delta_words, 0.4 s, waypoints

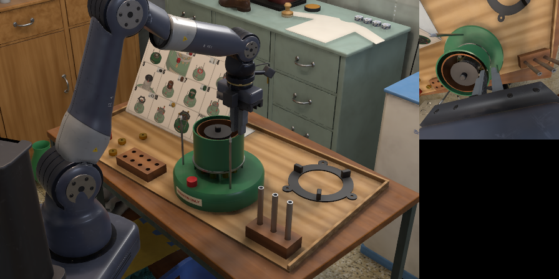R 60 725 1277, -2 100 1, 73 2 -69, 13. Base. Camera 946, -1 51 86, 100 2 0

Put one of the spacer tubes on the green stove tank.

R right 39 up 15 near 57 tipaway 0 open 14 B500499500
